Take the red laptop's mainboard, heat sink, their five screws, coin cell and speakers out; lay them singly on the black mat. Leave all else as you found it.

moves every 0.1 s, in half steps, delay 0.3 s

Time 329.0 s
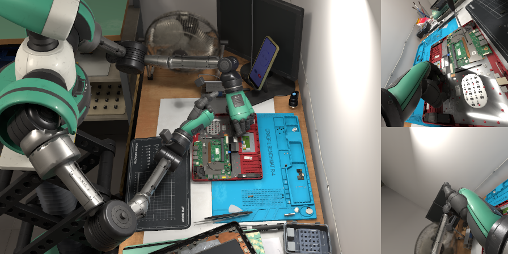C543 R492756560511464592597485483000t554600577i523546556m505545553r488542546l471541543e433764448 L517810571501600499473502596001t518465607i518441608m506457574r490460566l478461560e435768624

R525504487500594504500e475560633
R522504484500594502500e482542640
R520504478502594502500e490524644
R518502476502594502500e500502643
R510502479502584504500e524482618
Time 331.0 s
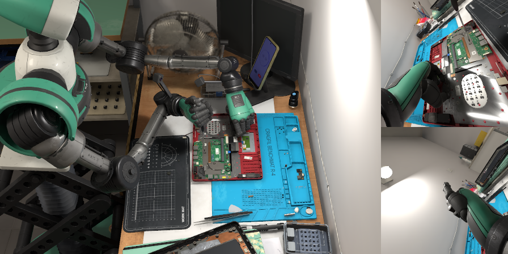C543 R504757549593465494488486402000t554600577i523546556m505545553r488542546l471541543e434775500 L517810571501600499473502596001t518465607i518441608m506457574r490460566l478461560e435768624

R502506502500492500500e513496487
R502504502500492500500e513494487
R502504502e511494489
R500504502500496500500e509496491
R500506502500494502500e501502492
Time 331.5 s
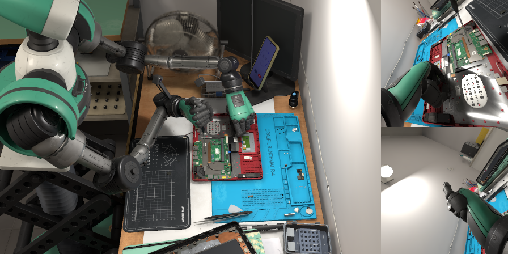C543 R504758549593464497491486401000t554600577i523546556m505545553r488542546l471541543e435775499 L517810571501600498473502596001t518465607i518441608m506457574r490460566l478461560e435768624

Ri500501500m500501500r500501502l500500502e493506495
hold
Rr500501501
Rr500501500l500501501
Ri501502498m500502499r500501497l499501499
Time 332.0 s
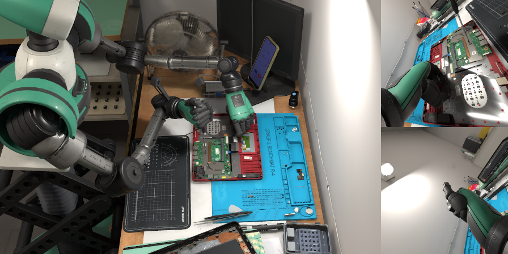C543 R504758550594465501496487401000t554600577i523546556m505544553r488542547l471540544e436774497 L517810571501600499473502596001t518465607i518441608m506457574r490460566l478461560e435768624

Rm500503498r500502497l499501497 Li499498503
R502498500
R502492500500500498500e492504503
R502492498500506498500e495500511
R500494498500514500500m500502499e502494520
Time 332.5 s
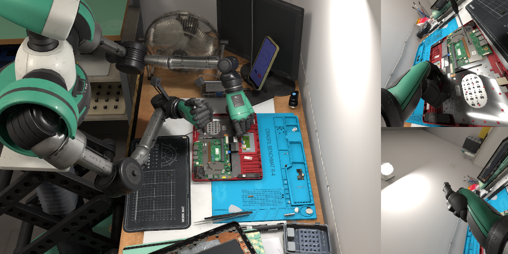C543 R504758550594465501496486401000t554600577i523546556m505545553r488542546l471540544e436774497 L517810571501600499473502596001t518465607i518441608m506457574r490460566l478461560e435769624

R500496498500518500500
R502500496500516500500e492502525 Li500497502
R502502498500506500500
R500504502500496500500e499502494 Li499497502
R500502504500492500500e509496487 Li499497502
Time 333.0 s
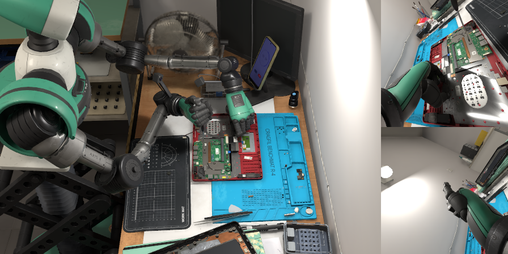C543 R504757549593465492486486402000t554600577i523546556m505544553r488542546l471540544e435774501 L517810571501600499473502596001t518465607i518442608m506457574r490460566l478461560e435768624

R502502502500492500500e511496485
R502504502500492500500e505498487
R502504502500492500500
R500504502500494500500
R500504502500494500500
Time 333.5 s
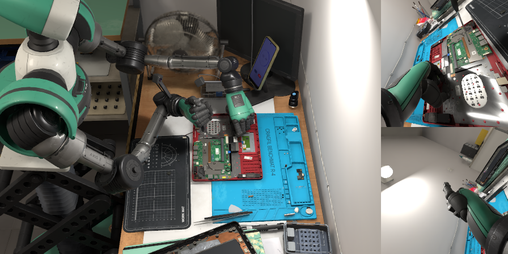C543 R504757549593465495490486401000t554600577i523546556m505544553r488542546l471540544e436774499 L517810571501600499473502596001t518465607i518441608m506457574r490460566l478461560e435769624

R500504502500494500500
R502504502
hold
R502504500500498500500i500501500m500501500r500501502l500501502
Ri500501499
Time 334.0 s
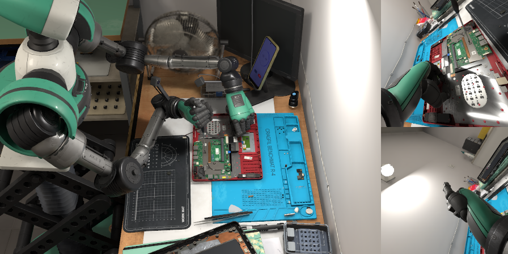C543 R504758550593464501496486401000t554600577i523546556m505544553r488542546l471540544e436774497 L517810571501600499473502596001t518465607i518441608m506457574r490460566l478461560e435768624

hold
R502502500i500501499
Ri500502499m500503499r499502497l500501497
R504504502 Li500498502
R504504504500492500500
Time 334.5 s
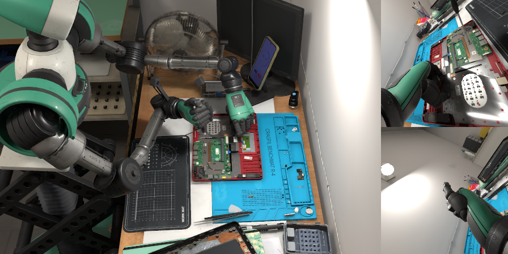C543 R504758550594465502497487401000t554600577i523546556m505544553r488542548l471540545e436775497 L517810571501600499473502596001t518465607i518441608m506457574r490460566l478461560e435768624

R501502506500484500500
R497502506500472498500 Li499498502
R497504508500464498500
R495504511500458498500
R495504511500458500500
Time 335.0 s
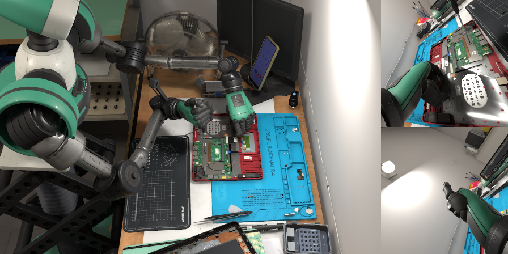C543 R504758551593465512507486401000t554600577i523546556m505545553r487542546l471540543e435775493 L517810571501600499473502596001t518465607i518441608m506457574r490460566l478461560e435768624

R493504511502456500500
R493504511502456498500
R493504511500458498500 Li499499502
R491504509500458498500
R491502507500456498500
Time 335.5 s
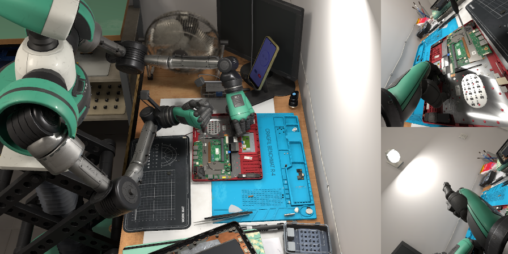C543 R502758555583465544542487410000t554600577i523546556m505545553r487542546l471540543e435775478 L517810571501600499473502596001t518465607i518441608m506457574r490460566l478461560e435768624

R491502507502456498500
R491504507502458500500
R489504507500458500500
R488504505500456500500 Li499498502
R488504503502456498500
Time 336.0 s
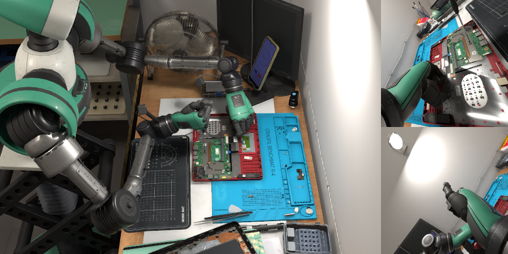C543 R499758558564464568569486429000t554600577i523546556m505545553r487542546l471540543e436772466 L517810571501600499473502596001t518465607i518442608m506457574r490460566l478461560e435768624

R488504503502456498500
R488504503500456500500
R488504501500458500500
R490504499502458500500
R490504499502456500500
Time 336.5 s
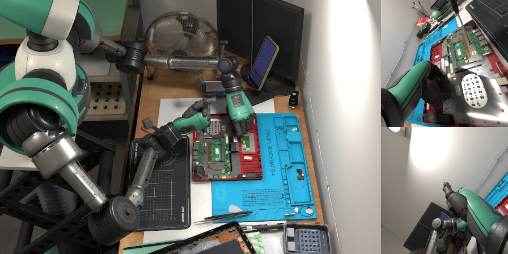C543 R494758560532465588591486462000t554600577i523547556m505545553r487542546l471540543e438762451 L517810571501600499473502596001t518465607i518441608m506457574r490460566l478461560e435768624

R490504499500456500500
R490504499500458500500
R490504497500458500500
R489506495500456500500
R491504495500456500500
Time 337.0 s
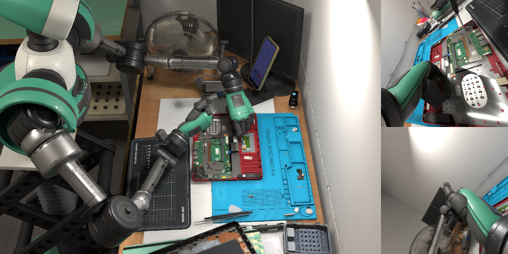C543 R490758560498464593599486497000t554600577i523547556m505545553r487542546l471540543e441753445 L517810571501600499473502596001t518465607i518441608m506457574r490460566l478461560e435768624

R491504495500458502500
R491504493502458502500
R491504493502456500500
R493504493500456500500
R493504493500456500500
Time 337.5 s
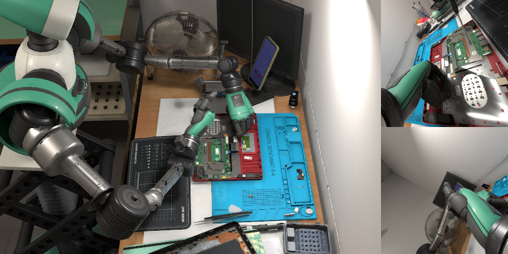C543 R486758559468465588595486529000t554600577i523547556m505545553r487542546l471540543e446745444 L517810571501600499473502596001t518465607i518441608m506457574r490460566l478461560e435768624

R493504491502456502500
R495504490502456502500
R495504490500458500500 Li500497501
R495504490500458500500
R495504488502456500500
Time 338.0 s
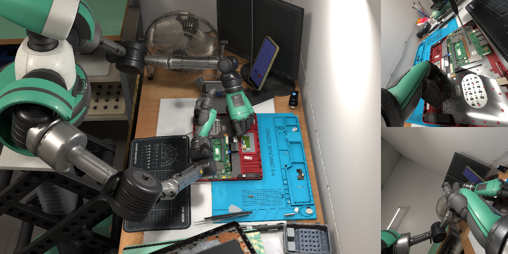C543 R482758556436464568575486564000t554600577i523547557m505545553r487542546l471540543e455736451 L517810571501600499473502596001t518465607i518441608m506457574r490460566l478461560e435768624

R497502488502456502500 Li499498502
R499502488502456502500
R499504488502456502500
R499504488502458500500
R499504492500464500500
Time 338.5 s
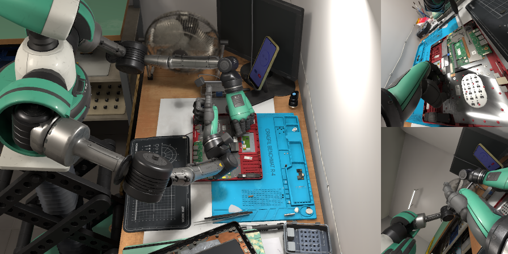C543 R480758551416465541548486587000t554600577i523547557m505545553r487542546l471540543e461734463 L517810571501600499473502596001t518465607i518441607m506457574r490460566l478461560e435768624

R501502494500472502500
Li499499502
hold
hold
hold
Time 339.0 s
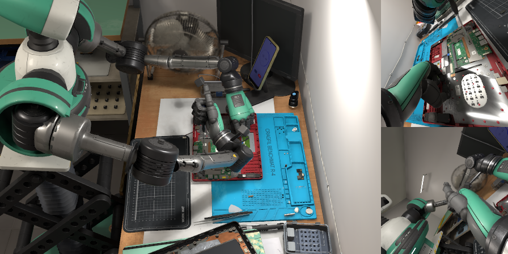C543 R480757548408465517524486596000t554600577i523547557m505545553r487542546l471540543e464736474 L517810571501600499473502596001t518465607i518441608m506457574r490460566l478461560e435768624

R502494500
R500490502
R500490504502508500500
R501496506500520500500m500502499
R503500510500536500500l500501499 Li499498503
R504500516500552502500
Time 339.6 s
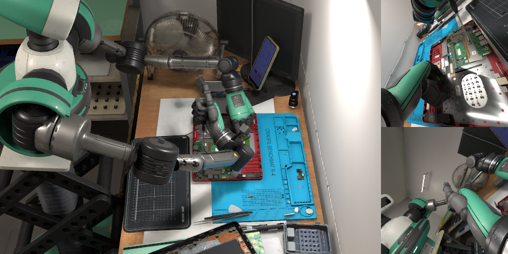C543 R480756548408465517523486596000t554600577i523547556m505545553r487542546l471540543e464735473 L517810571501600499473502596001t518465607i518441608m506457574r490460566l478461560e435768624

R508500521500568502500i500501500m500501500r500501502l500500502
R510500523500582502500i500501499e455510408 Li499498502
R514500523500588500500r500501501
R516500520498590500500r500501500l500501501
R520498518498592502500i500502498m500503498r500502497l499502497
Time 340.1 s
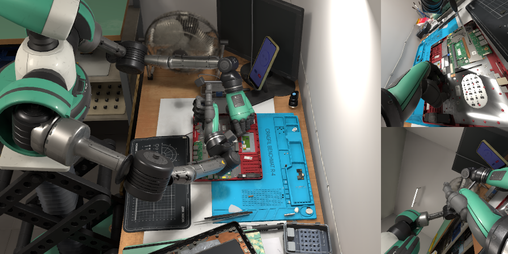C543 R481756554423464553561485578000t554600577i523546557m505544553r487542548l471540544e457736455 L517810571501600498473502596001t518465607i518442608m506457574r490460566l478461560e435768624

R522498516500592502500e421592472
R523500512500590502500e424600502
R525500508500590502500l500501499e433600529
R528500503500592502500e443598554
R530500499500594502500e457592577
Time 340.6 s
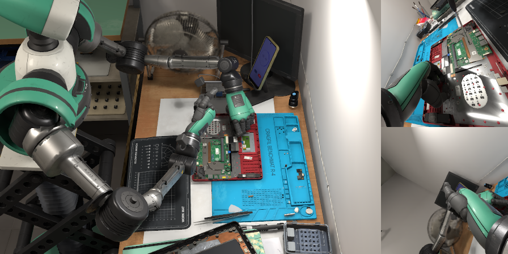C543 R488755560483463591598485512000t554600577i523546556m505545553r487542546l471540543e440754444 L517810571501600499473502596001t518465607i518441608m506457574r490460566l478461560e435768624

R529502493500594504500e466584598
R527504489500594504500e471572615
R525504487500594504500e475560629 Li499497502
R522502484500594502500e482544639
R520502480502592502500e488526640
